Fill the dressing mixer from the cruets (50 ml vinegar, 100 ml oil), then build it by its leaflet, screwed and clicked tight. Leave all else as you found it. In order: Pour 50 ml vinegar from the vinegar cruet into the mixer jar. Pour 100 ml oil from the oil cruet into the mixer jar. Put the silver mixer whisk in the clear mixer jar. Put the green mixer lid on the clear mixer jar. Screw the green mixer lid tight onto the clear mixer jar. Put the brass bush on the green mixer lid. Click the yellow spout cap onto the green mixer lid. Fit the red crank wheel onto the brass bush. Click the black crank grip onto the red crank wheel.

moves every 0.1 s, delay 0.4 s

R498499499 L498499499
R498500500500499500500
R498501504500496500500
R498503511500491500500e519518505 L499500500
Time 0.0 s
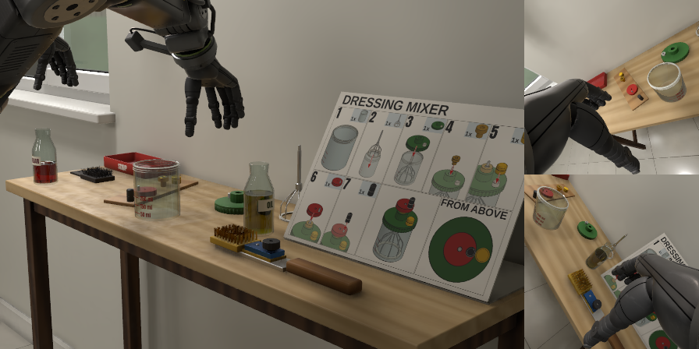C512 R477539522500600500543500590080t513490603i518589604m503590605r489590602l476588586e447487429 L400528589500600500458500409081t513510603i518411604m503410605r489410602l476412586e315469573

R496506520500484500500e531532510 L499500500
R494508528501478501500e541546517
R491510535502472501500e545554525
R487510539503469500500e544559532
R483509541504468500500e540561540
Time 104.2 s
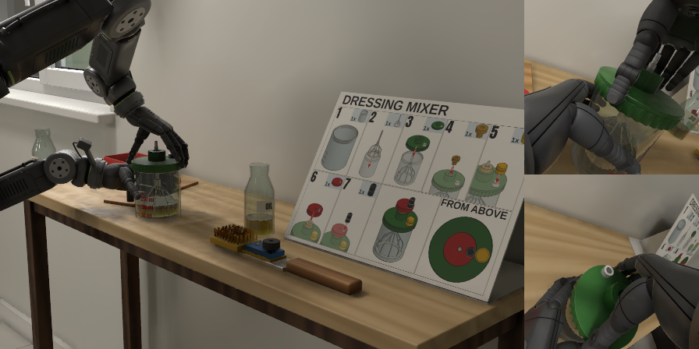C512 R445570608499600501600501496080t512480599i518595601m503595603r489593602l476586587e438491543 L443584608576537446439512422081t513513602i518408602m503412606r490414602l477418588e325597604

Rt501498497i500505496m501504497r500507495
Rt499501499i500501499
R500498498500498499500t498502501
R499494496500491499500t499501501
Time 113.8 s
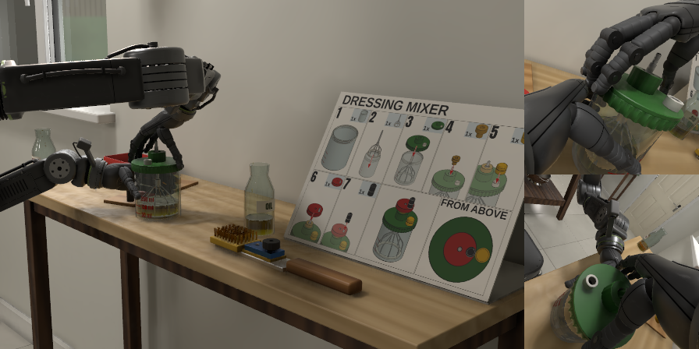C512 R444570606500600501412499547080t512480598i518598599m504598601r489598598l477589585e457521524 L443584608576537447439512422081t513513602i518407602m503412606r490414603l477418588e325597604

Rt500503501i500496501m500498500r500495501l500505497
Rt500515505i500490503m500495500r500496501
Rt501527508i499484505m500492501
Rt501530506i499481505m500489501r500493502
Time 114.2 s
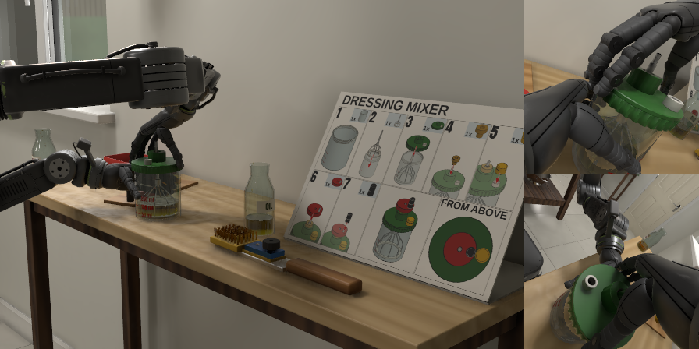C512 R444570606500600501412499547080t512479598i518595601m504593604r489592601l477579590e457521524 L443584608576537447439512422081t513513602i518407602m503412606r490414603l477418588e325597603

R500501500500501500500m500488501r501492502
R499501500500509500500t500529505i499480505m500487502l500500501
R499501500500521500500t498528504m500486502 Lt496464504
R498502500500537500500i498479505 L500501499500500500500
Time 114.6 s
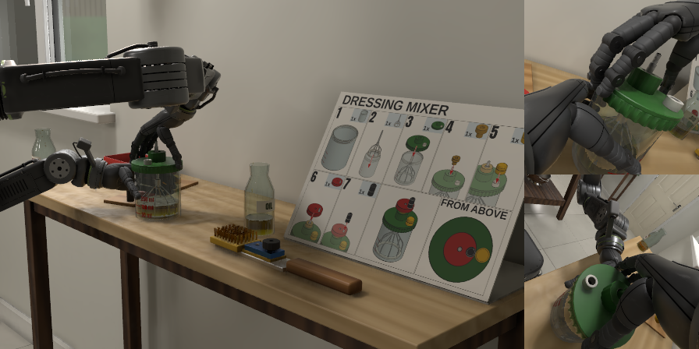C512 R444570606500600501412500547080t513483600i518594601m504593604r489590602l477586586e457521524 L443584608576537447439512422081t513513602i518407602m503412606r490414603l477418588e325597604

R498502500501551501500e505477471
R498502501501557501500
R498502501502558502500t496527504m501486502
R497502501502556502500
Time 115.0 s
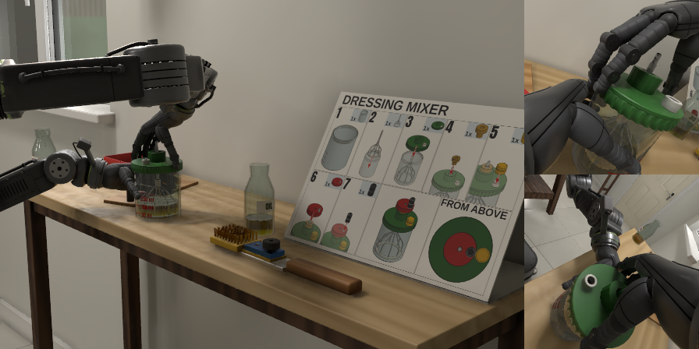C512 R444570606501600500424501565080t514484601i519594602m503593604r489590602l477585587e458519520 L443584608576537447439512422081t513513602i518407602m503412606r490414603l477418588e325597604

R497503501502554502500e486458508
R497503501501554501500
R499503501502557501500
R500503502502560500500t499526504m501485502r502494502
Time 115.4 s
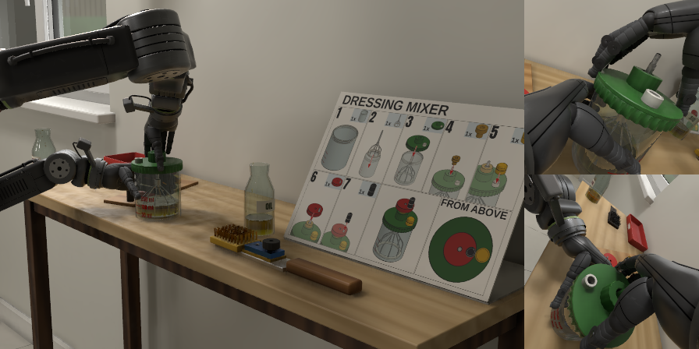C512 R444570606502600499474502597080t514484601i519594602m503593604r489590602l477585587e458509514 L443584608576537447439512422081t513513602i518407602m503412606r489414603l477418588e325597604

R501503502502562499500e485495537
R501503502501563499500
R501503501501563499500t501525504i497479505m501484502r502491502e474494549
R501503501500561499500e472495548
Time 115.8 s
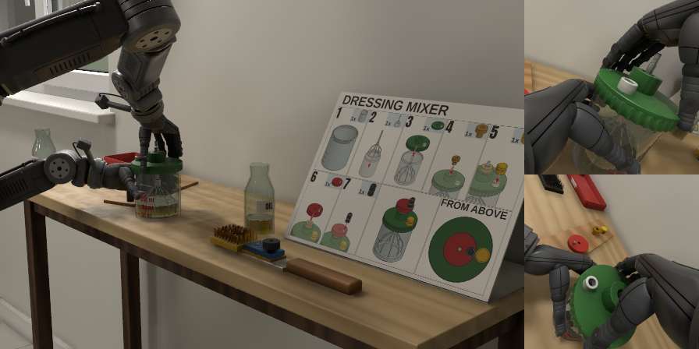C512 R444570607499600499540502592080t510484601i519594602m503594604r489591602l477585587e453496518 L443584608576537446439512422081t513513602i518407602m503412606r490414603l477418588e325596604

R500503500500552498500e469492544
R500503500500540498500t505524504r501491502e471492535
R500503499500524498500t509524505m499483502
R500502499500512499500t512523505i495479505m498483502
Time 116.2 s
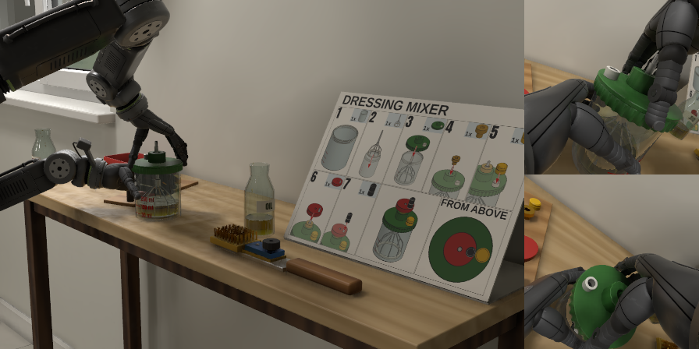C512 R444570608498600500595501532080t508484601i519594602m505594604r490591602l477585587e445493535 L443584608576537446439512422081t513513602i518407602m503412606r490414603l477418588e325597604

Rt513523505r500490503
Rt515523505
R499503499t517523504i494480504m498483502r499490502
Rt518523504r499490502
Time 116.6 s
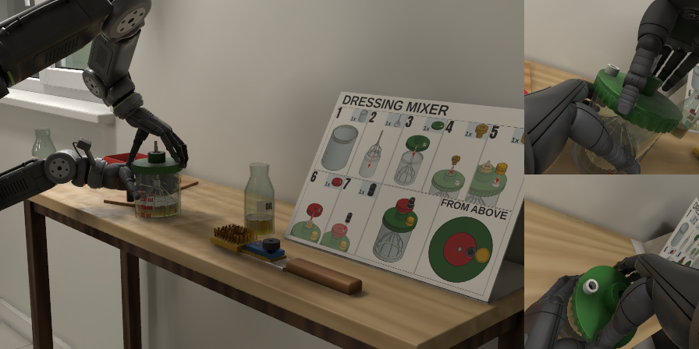C512 R444570608500600500600500499080t505484600i520593602m505594604r490592601l477585587e438491542 L443584607575537445438512422081t512513602i518407602m504413606r490415603l477418588e325596604

Lt499464504i499512503
R499503500500505499500t518523504m498483502r500491502
R500503500500508499500
R500503500500510499500
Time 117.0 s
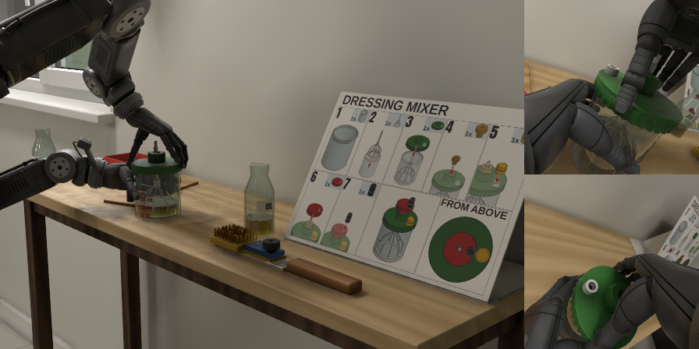C512 R444570608500600501600500499080t507484600i519593602m505594604r489591602l477585587e438491543 L443584607575537445437511423081t511513602i518407602m504413606r490415603l477418588e325596605

R500503500500512499500e492501511 Lt501463504i499510503
R500503500500512499500
Rt519524504i494480504m497483502
hold
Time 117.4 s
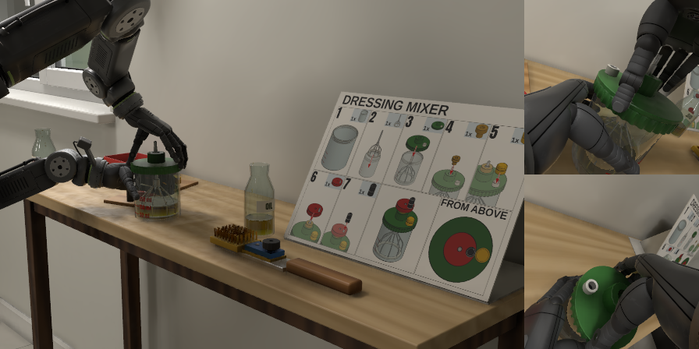C512 R444570608500600501600500497080t508484601i519593602m504594604r489591602l477585587e438491543 L443584607574537444437511423081t511514602i518410603m504413606r490415604l477418588e325596606

Lt502464504
hold
hold
hold
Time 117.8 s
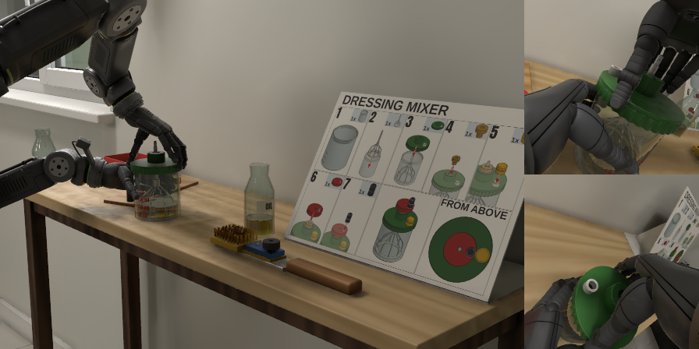C512 R444570607500600501599500489080t509484601i518593602m503594604r488591602l477585587e436491544 L442584608574537444437511423081t511512602i517411603m503414606r490416604l477418588e325596606

Lt503464504m499518499
hold
Ri495479505
hold
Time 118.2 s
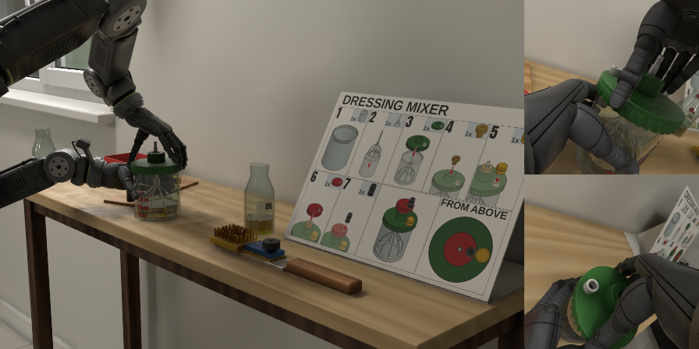C512 R445570607500600501599500489080t509484601i517594602m502594604r488591602l477585587e436491544 L442584608575537445437511423081t511512602i517411603m503414607r490416604l477418588e325596606

Lt504464504
hold
hold
hold
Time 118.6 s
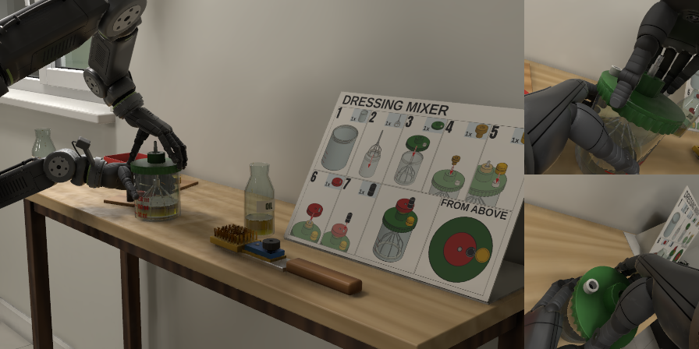C512 R445570607500600501599500489080t509484601i517594602m502594604r488591602l477585587e436491544 L442584608575537445437512423081t511513602i517411603m503415606r490417604l477418588e325596606

hold
hold
Lt505463504r499505501
hold
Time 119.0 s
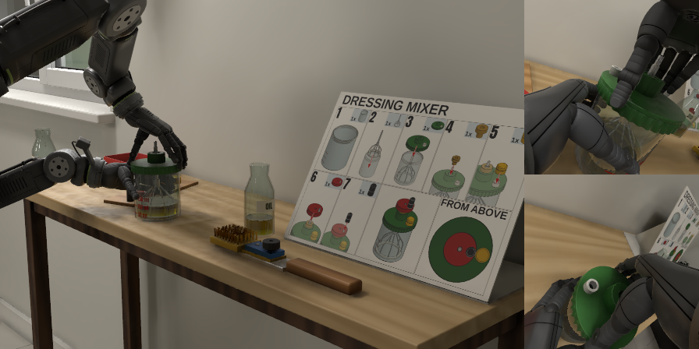C512 R445570607500600501599500489080t509484601i517594602m502594604r488591602l477585587e436491544 L442584608575537445437512423081t512513602i517411603m503415606r490417604l477418588e325596606

hold
Rt516524504i494479505
hold
hold
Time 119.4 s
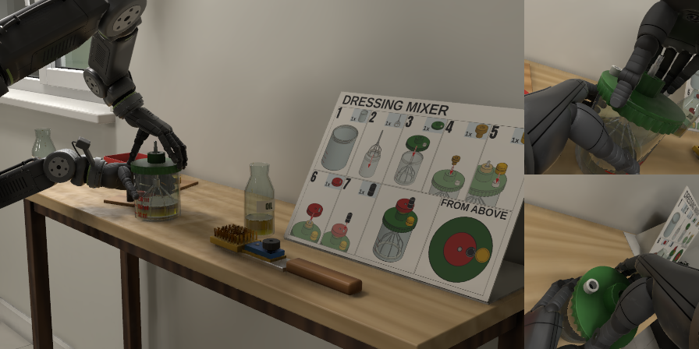C512 R445570607500600501599500489080t509484601i517594602m502594604r488591602l477585587e436491544 L442584608575537445437512423081t512513602i517411603m503415606r489417604l477418588e325596606

hold
hold
hold
hold
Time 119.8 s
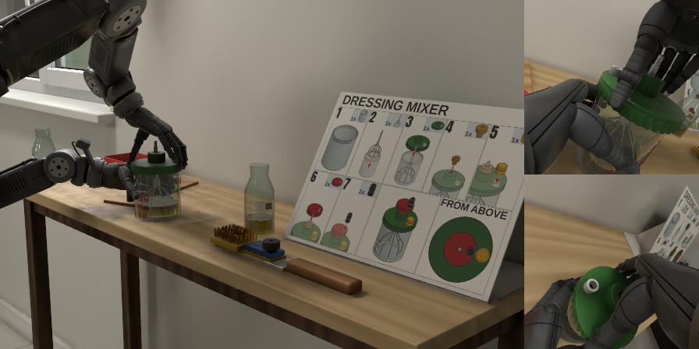C512 R445570608500600501599500489080t509484601i516595601m502594604r488591602l477585587e436491544 L442584608575537445437512423081t512512602i517411603m503415606r489417604l477418588e325596606

hold
hold
hold
Rt515523504i498478505m499482503r501491502
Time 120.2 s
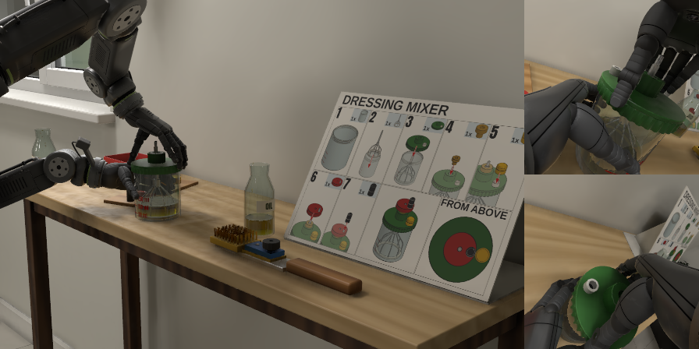C512 R445570608500600501599500489080t509484601i514595601m502594604r488591602l477585587e436491544 L442584608575537445437512423081t512512602i517411603m503415606r489417604l477418588e325596606

hold
hold
hold
hold
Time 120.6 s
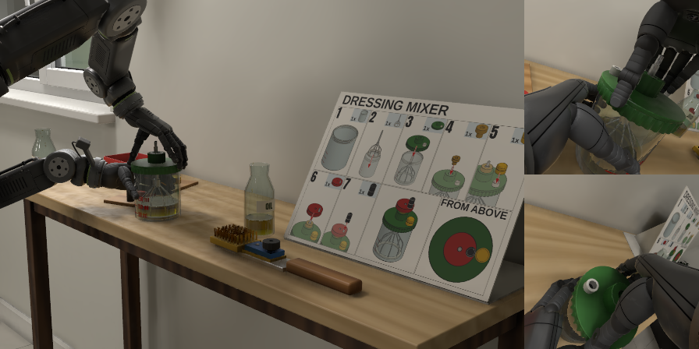C512 R445570608500600501599500489080t509484601i514595601m502594604r488591602l477585587e436491544 L442584608575537445437512423081t512512602i517411603m503415606r489417604l477418588e325596606

hold
hold
hold
hold
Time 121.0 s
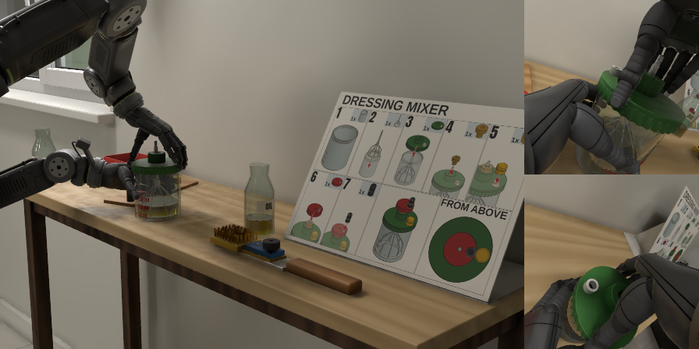C512 R445570607500600501599500489080t509484601i515595601m502594605r487591602l477585587e436491544 L442584608575537445437512423081t512512602i517411603m503415606r489417604l477418588e325596606

hold
hold
Rt514523504i498479505m499482502r500491503
hold
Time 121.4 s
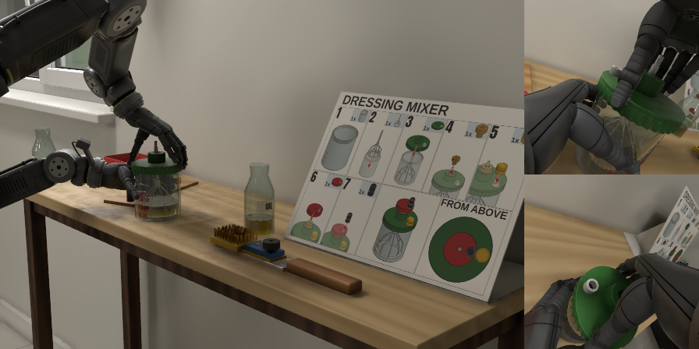C512 R445570607500600501599500489080t509484601i515595601m502594605r487591602l477585587e436491544 L442584608575537445437512423081t512512602i517411603m503415606r489417604l477418588e325596606

hold
Rr501489502
hold
hold
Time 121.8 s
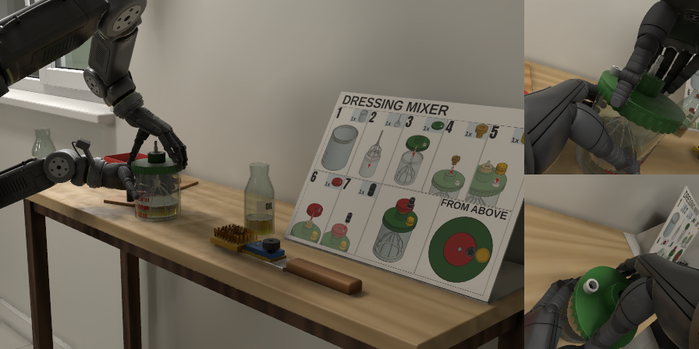C512 R445570607500600501599500489080t509484601i515595601m502594605r487591602l477585587e436491544 L442584608575537445437512423081t512512602i517411603m503415606r489417604l477418588e324596606

hold
hold
hold
hold
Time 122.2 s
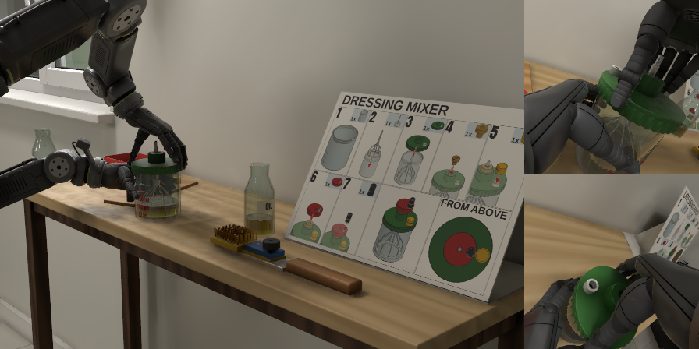C512 R445570607500600501599500489080t509484601i515595601m502594605r487591602l477585587e436490544 L442584608575537445437512423081t512512603i517411603m503415606r489417604l477418588e325596606

hold
hold
hold
hold
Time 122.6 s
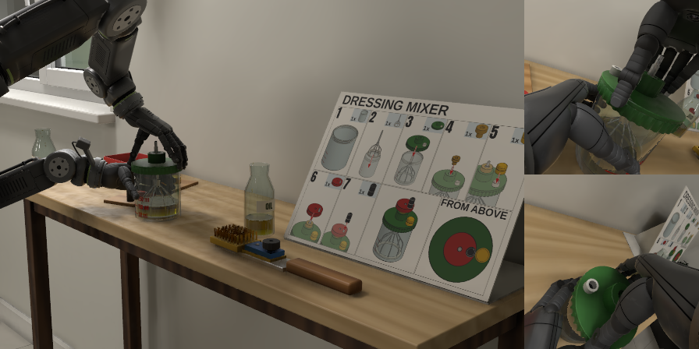C512 R445570607500600501599500489080t509484601i515595601m502594605r487591602l477585587e436490544 L442584608575537445437512423081t512512603i517411603m503415606r489417604l477418588e325596606

Rt513523504i499478505m498483502r501490503
Lt505462504r500504501
hold
hold
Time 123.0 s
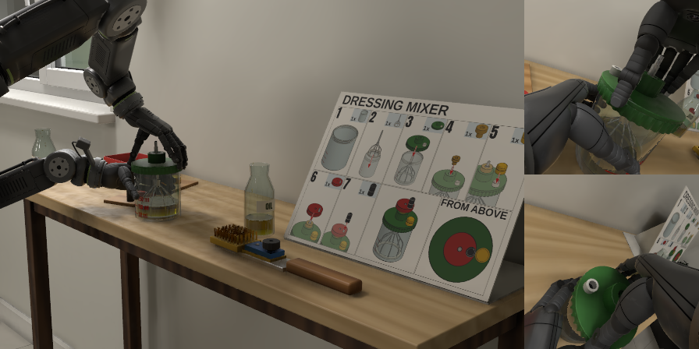C512 R445570607500600501599500489080t509484601i515595601m502594605r487591602l477585587e436490544 L442584608575537445437512423081t512512603i517411603m503415606r489417604l477418588e325596606

hold
hold
hold
hold
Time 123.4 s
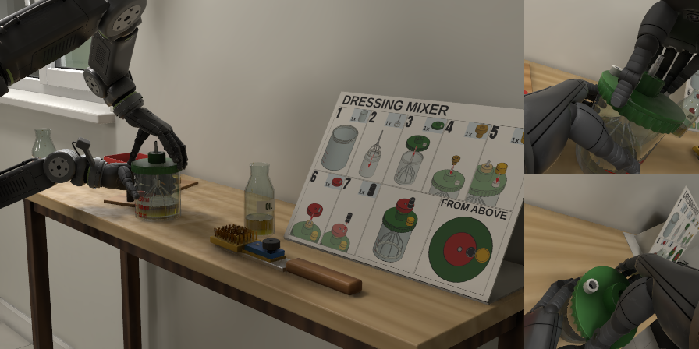C512 R445570608500600501599500489080t509484601i517594601m502594605r487591602l477585587e436490544 L442584608575537445437512423081t512512603i517411603m503414606r489416604l477418588e324596606

hold
hold
hold
hold
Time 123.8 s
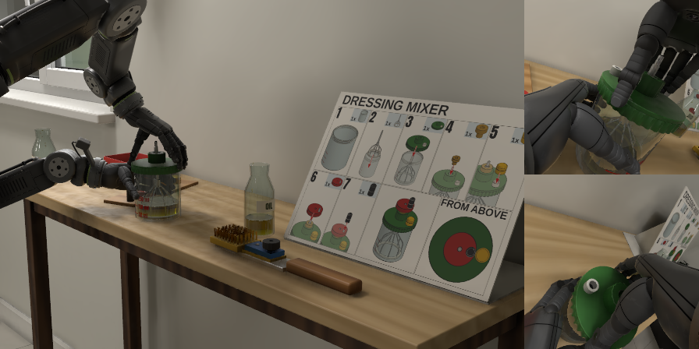C512 R445570608500600501599500489080t509484601i517594602m502594605r487591602l477585587e436491545 L442584608575537445437512423081t512512603i517411603m503414606r489416604l477418588e324596606

hold
hold
Ri496478505m499483502r502489502
hold
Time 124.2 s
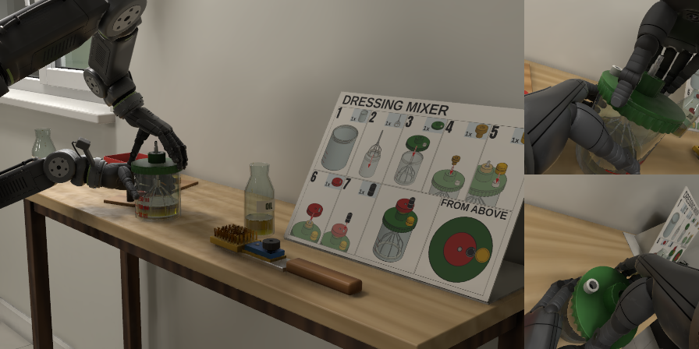C512 R445570608500600501599500489080t509484601i517594602m502594605r487591602l477585587e436491545 L442584608575537445437512423081t512512603i517411603m503414606r489416604l477418588e324596606

hold
hold
hold
hold
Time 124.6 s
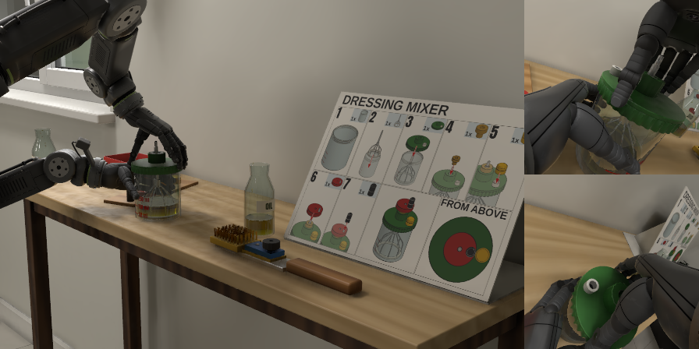C512 R445570608500600501599500489080t509484601i517594602m502594605r487591602l477585587e436491545 L442584608575537445437512423081t512512603i517411603m503414606r489416604l477418588e324596606

hold
hold
hold
hold
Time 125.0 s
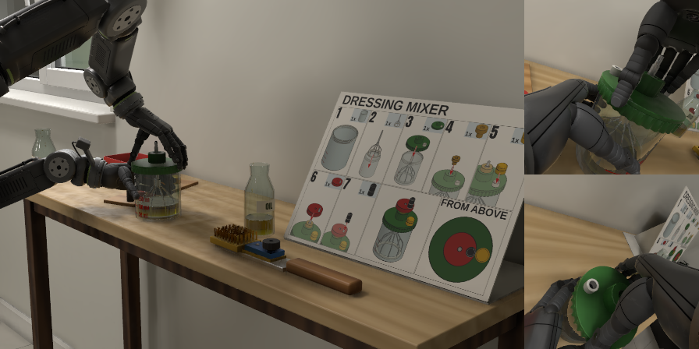C512 R445570608500600501599500489080t509484601i517594601m502594604r487591602l477585587e436491544 L442584608575537445437512423081t512512603i517411603m503414606r489416604l477418588e324596606

hold
R498501500500502500500 L501501498500499500500
R498500499500500500500t509518505i498483505m499487502r501492502 L499501498500500500500t504472504i500507502m500514500r500503500l500501501
R498500499501500500500t503506502i498495502m500496501r500497501l500501500 Lt501491503i500502501m500505501r500501500l500500501
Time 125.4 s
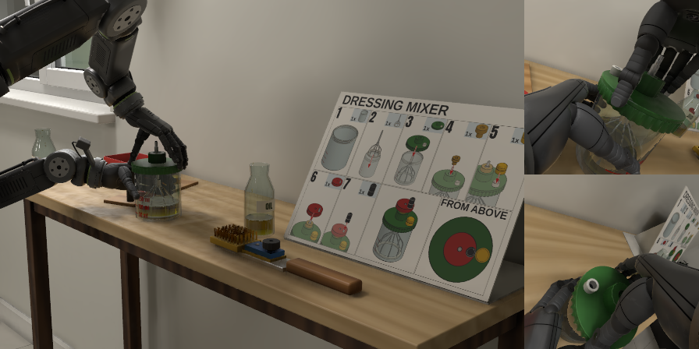C512 R445570608500600501599500488080t509484601i517594601m502594604r487591602l477585587e436490544 L442584608575537445437512423081t512512603i517411603m503414606r489416604l477418588e324596606

Rt499500500i500501500m500501500r500501500 Lt499501500i500499500m500499500r500499500l500499500
Rt499499499i500501499m500502499r500502499 Lt499502499r500499500l500498499
Rt500498499i500501499m500501499r501502499l500502499 Lt499502499i500499499m500499499r500498499l500499499
Rt501498498i500501498m500502498r501502498l500502499 Lt500502499i500499499m500498499r500498499l500499499
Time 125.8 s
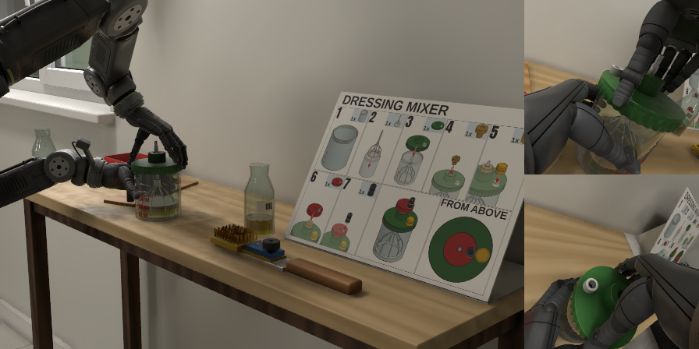C512 R445570607500600501600500490080t510484601i516594602m501594605r487590602l477585587e436490544 L442584608574537443436512424081t513511603i517410603m503414606r489416604l477418589e324595607

Rt502495497i500504497m500505496r501507495l500506496 Lt500506497i500495496m500492496r500492496l499492495
Rt503492495i501510493m501509492r502508494l500512491 L499499500500500500500t500509494i500488492m500487492r500490495l499485490
Ri501507495m501507494r502508494 Lt498508495i500490494r500487493
Rt502497497i501503498m501504496r502506496 Lt498504497i500495497m500493495
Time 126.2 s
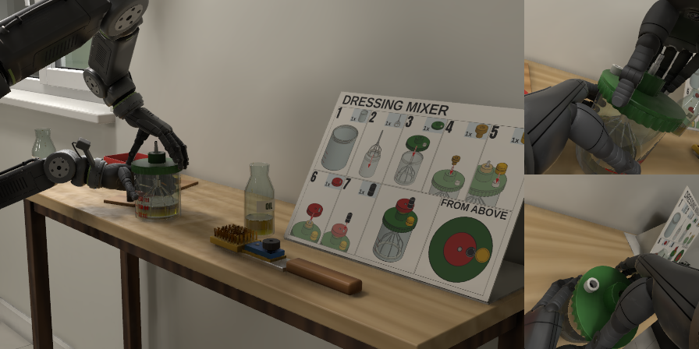C512 R445570607500600502599500489080t508482600i517597600m502597603r486593601l476587586e436490544 L442585608574537444437512424081t512514602i517408602m503412606r489414603l477417589e324596606

Rt505499499i500499500m501500499l499504496 Lt501501498r500493496
Rt501500500i500499501 Ll500497497
Ll500497497
Rt498501499 Lt500501500
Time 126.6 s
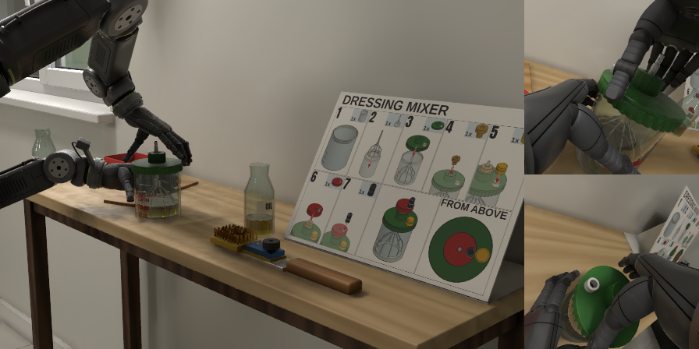C512 R444570608500600502599500489080t511474595i517605594m502605596r489602594l476597578e436490544 L442584608574537444437512423081t512523597i518397596m503399598r489402597l477406581e324596606

R500498499t500501499 Ll499497497
R500492499e497495499 L495497502
R500483499e495490497 L490495506l499497497
R499472499e489480495 L485492510
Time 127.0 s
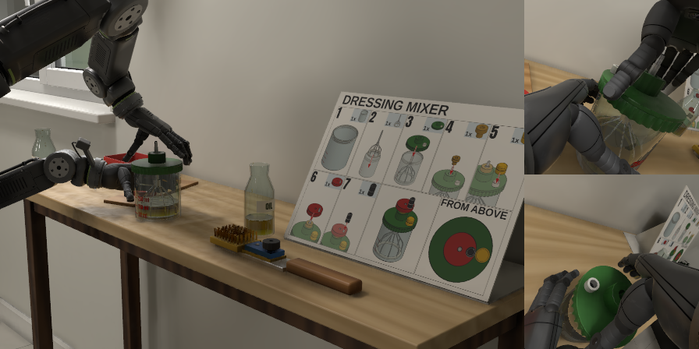C512 R444570607500600502599500489080t513474595i517604595m503604596r489604593l476599577e436490544 L442584608574537444437512423081t512522596i518398596m503398597r489397595l477404580e324596606

R499464498500499500500e488476492 L482490512
R502465492500495500500e494476483 L478489516
R506470484500489499500 L475487517
R509480476500484499500 L478488515
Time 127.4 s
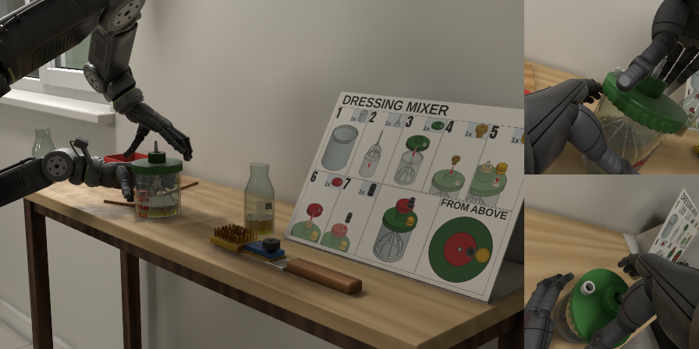C512 R445565607500600502599500489080t513475594i517604595m503604596r489604593l476599577e434486543 L440583610574537444437512423081t512524596i518398596m503398597r489397595l477403579e322595608

R511488471501480499500 L483491511
R512493468501478499500 L490495506
R512495467501478499500
R512495467500478499500e522504448
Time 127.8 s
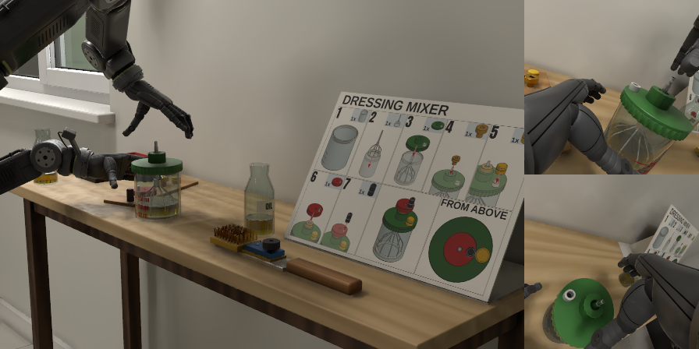C512 R446555605500600502600500497080t513475594i517604595m503604596r489604593l476599577e433480538 L433580615574537444437512423081t512524596i518398596m503398597r489397595l477403578e316594612

R512495467500478499500e524512445
R512496467500478499500e525520442
R512496468501478499500e523525441 L500499499
R512496468501478499500e519530440
